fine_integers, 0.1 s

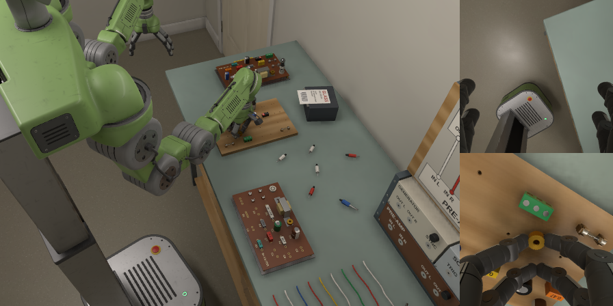R 541 42 34, -4 16 -99, -97 -25 0, 12, tips 19 -13 146, 18 14 146, -18 6 145, -18 -6 146. L 441 448 190, 0 0 -100, 80 -60 0, 126, tips 18 74 147, 18 -74 147, -18 -74 147, -18 74 147. Base. Camera -60 -759 1124, 37 52 -77, 81 -59 -1
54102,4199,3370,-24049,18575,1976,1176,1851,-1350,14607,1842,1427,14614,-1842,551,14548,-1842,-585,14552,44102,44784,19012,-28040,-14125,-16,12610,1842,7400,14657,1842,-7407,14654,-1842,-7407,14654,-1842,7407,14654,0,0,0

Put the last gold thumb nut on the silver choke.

53768,2714,5773,-24042,18571,1966,0,1851,-524,14257,1842,125,14132,-1842,-527,14065,-1842,422,14114,44098,44767,19023,-28035,-14122,-27,12610,1842,7400,14657,1842,-7408,14653,-1842,-7408,14653,-1842,7407,14654,-9,-3,-3
